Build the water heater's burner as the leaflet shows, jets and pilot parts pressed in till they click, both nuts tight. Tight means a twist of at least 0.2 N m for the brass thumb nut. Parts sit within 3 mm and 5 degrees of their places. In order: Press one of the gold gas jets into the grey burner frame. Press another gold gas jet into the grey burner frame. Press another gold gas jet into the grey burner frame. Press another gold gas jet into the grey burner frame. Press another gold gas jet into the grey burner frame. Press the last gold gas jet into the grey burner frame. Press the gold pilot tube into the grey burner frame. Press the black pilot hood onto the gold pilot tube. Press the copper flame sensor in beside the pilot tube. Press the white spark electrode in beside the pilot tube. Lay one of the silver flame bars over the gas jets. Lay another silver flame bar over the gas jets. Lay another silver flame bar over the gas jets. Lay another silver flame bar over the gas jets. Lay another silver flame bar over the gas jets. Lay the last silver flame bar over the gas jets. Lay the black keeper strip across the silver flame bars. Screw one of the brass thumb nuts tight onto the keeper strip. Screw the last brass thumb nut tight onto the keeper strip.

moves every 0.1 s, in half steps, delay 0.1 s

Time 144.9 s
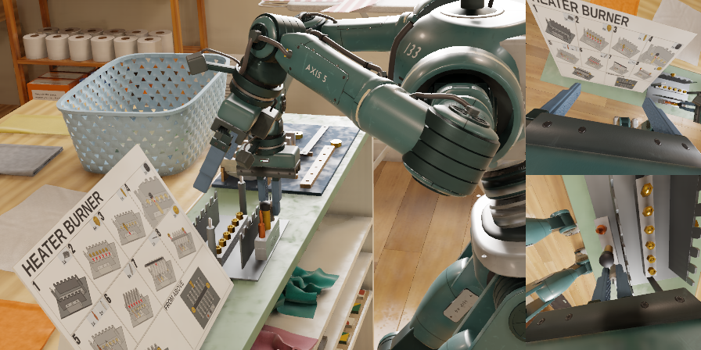C523 R495681624501600500403501526010e517615695 L475620536455588511524500597110e546590473

hold
hold
hold
hold
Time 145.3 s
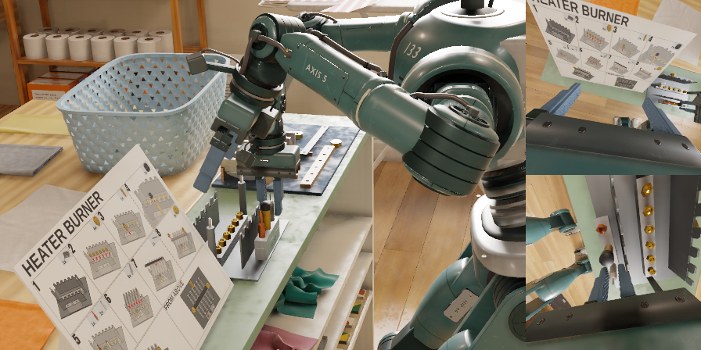C523 R495681625501600501403501525017e517614695 L475620536454588511524500597110e546590473

R500490500
R500472500
R501446502
R499424509
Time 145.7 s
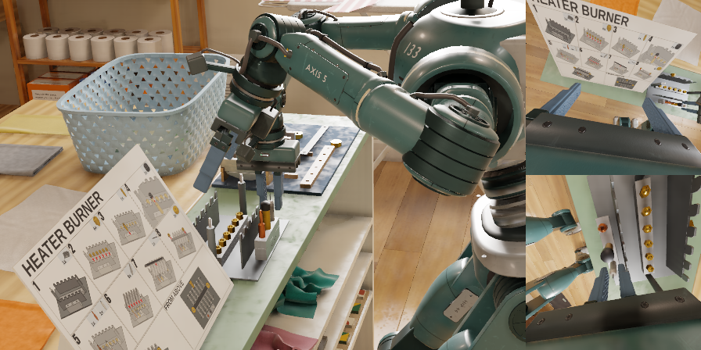C523 R495677625501600501403501525017e517613695 L475620536455588511524500597110e546590473

R498426524500508500500
R495450540500522500500
R494478549499532498500
R493492553499538498500e527490539
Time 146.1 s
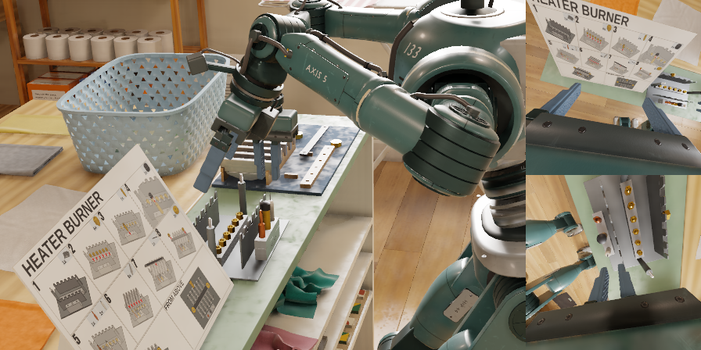C523 R495665629500600500405500532017e519607699 L475620536454588511524500597110e546590473

R493498553500538500500
R492500556500538500500
R494502555502536499500
R493506553502538499500
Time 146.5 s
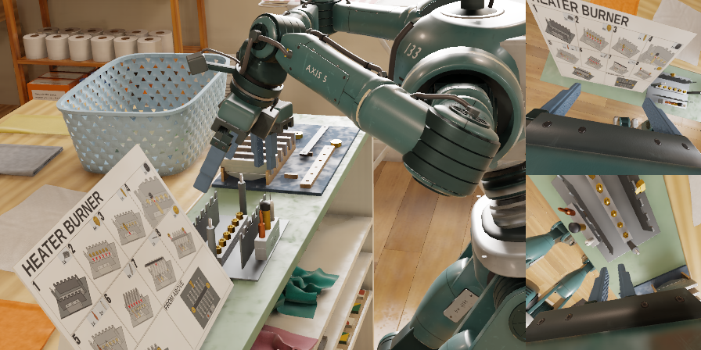C523 R493664642501600500419501559017e525606708 L475620536454588511524500597110e546590473

R493508553500538500500
R491506554500536500500
R494506555500536500500
R493506553500538500500
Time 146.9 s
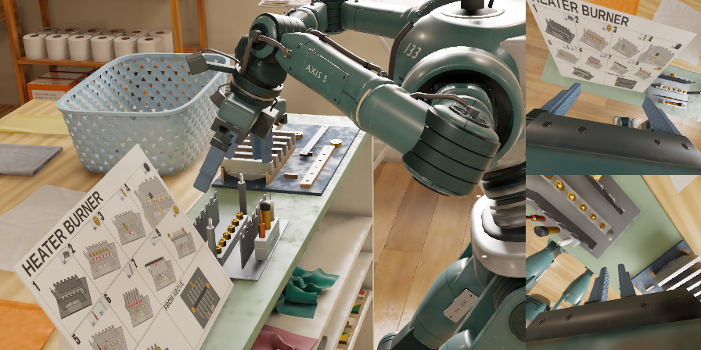C523 R492665651501600500435501576017e531607715 L475620536454588511524500597110e546590473

R493508553500538500500
R493506553500538500500e531494523
R493508553500536500500
R493506553500536500500
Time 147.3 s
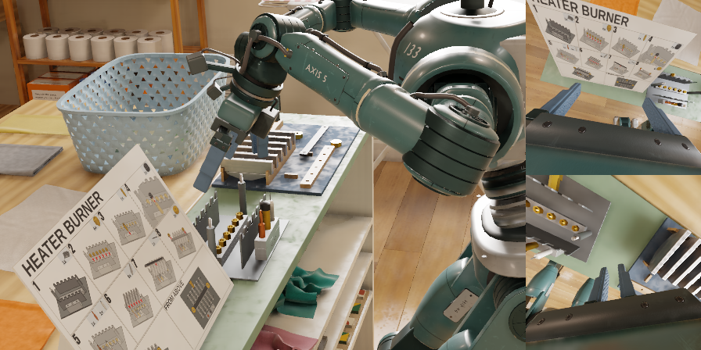C523 R491666664501600500461501592017e538607720 L475620536454588511524500597110e546590473

R494508555500538500500
R494508555500538500500
R493510553500536500500
R493512551500536500500
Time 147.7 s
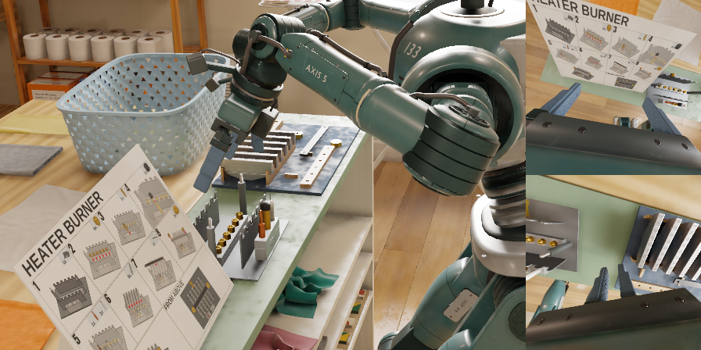C523 R490668674501600499484501599017e544607725 L475620536455588511524500597110e546590473

R493514553500538500500
R495516551499538498500
R495522546499536498500
R494528542500534500500
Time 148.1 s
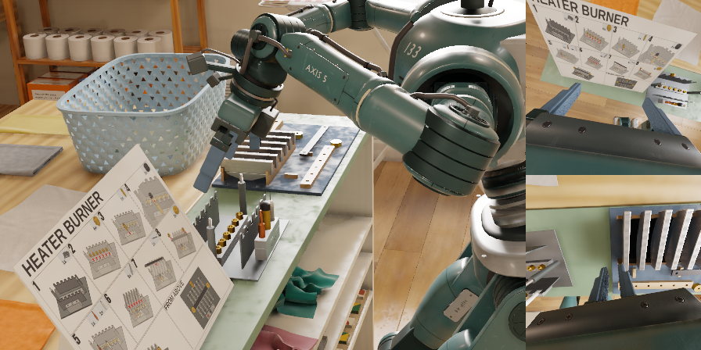C523 R488671684501600499511501599017e549609727 L475620536455588511524500597110e546590473

R495534534502528499500
R498540520
R499534509500504500500
R499516504
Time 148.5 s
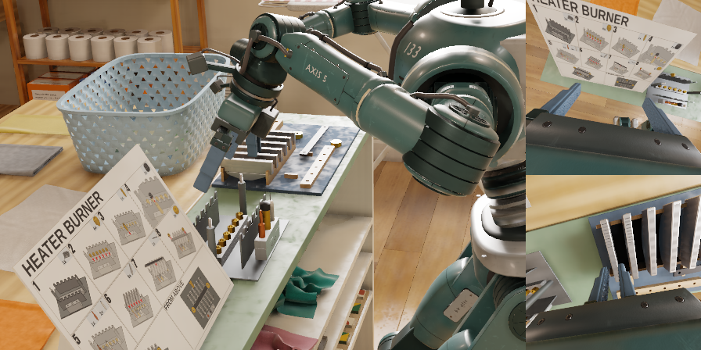C523 R487679691502600499529500596017e550611728 L475620536455588511524500597110e546590473

hold
R500500500
hold
R500508500500500500504
R500522500e495500498
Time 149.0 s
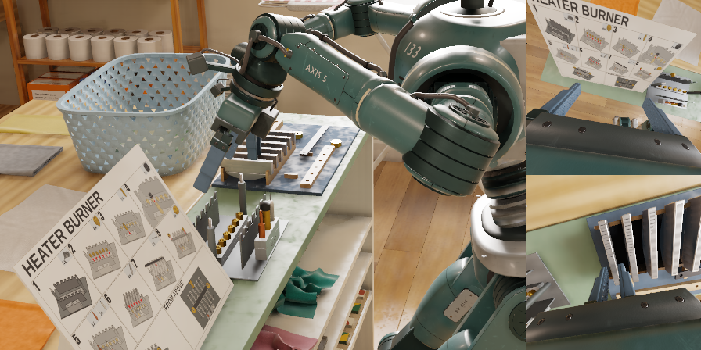C523 R487680692501600499529501596017e551612728 L475620536455588511524500597110e546590473

R500530500502500499500
R500528500
R500522500
R501512502
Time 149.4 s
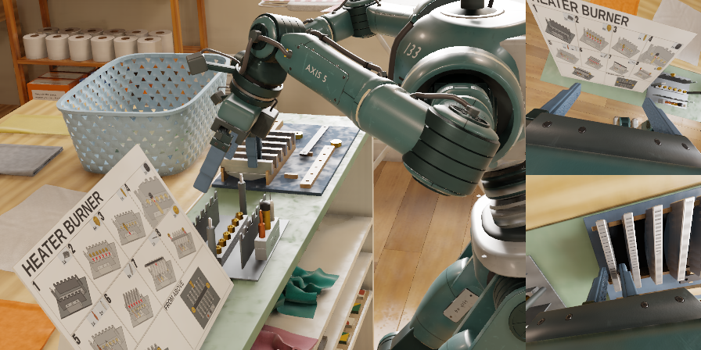C523 R487685692502600500530500596021e550613728 L475620536455588511524500597110e546590473

hold
hold
hold
R500500500500502500478
hold
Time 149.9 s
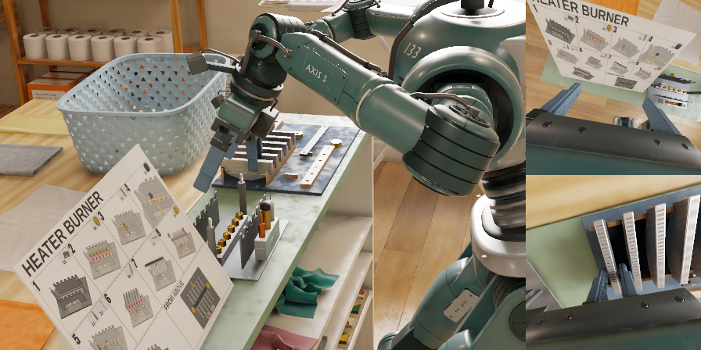C523 R487686692501600500530500596021e550614728 L475620536454588511524500597110e546590473

hold
hold
hold
hold
R500488500
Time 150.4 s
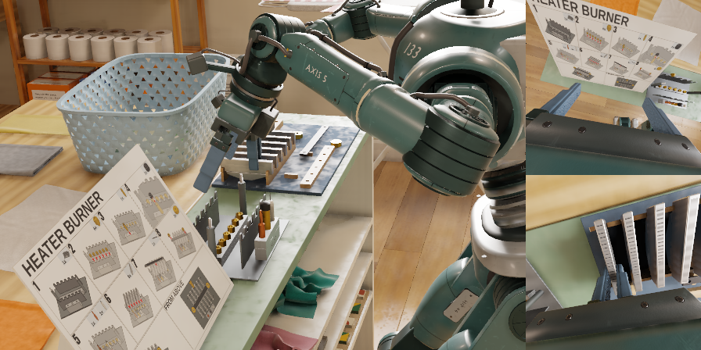C523 R487686692501600500530500595011e550614728 L475620536455588511524500597110e546590473

R500468500
R499440492501498502500
R498416482
R494410460
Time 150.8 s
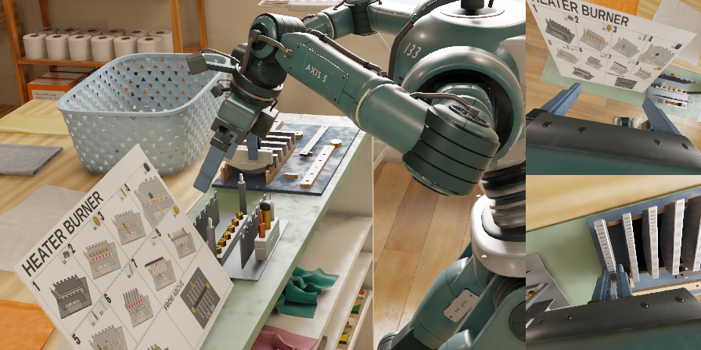C523 R487680691501600500530500595011e550612728 L475620536455588511524500597110e546590473

R491416431
R489436408499498498500e446472468
R487454396e436474457
R486472388
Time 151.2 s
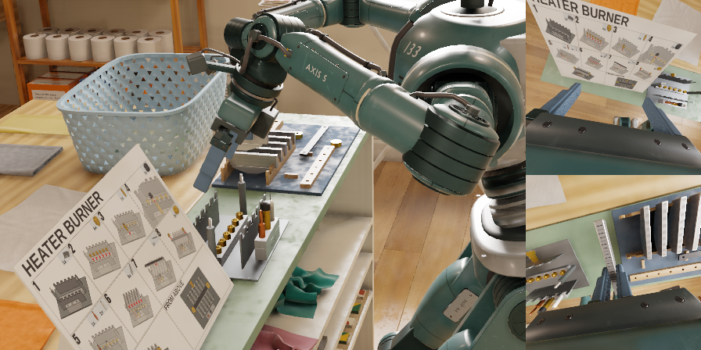C523 R485662676501600500529500596011e544606725 L475619536455588511524500597110e546590473

R485482386500498500500
R483482385
R485486384
R485488384e436490421
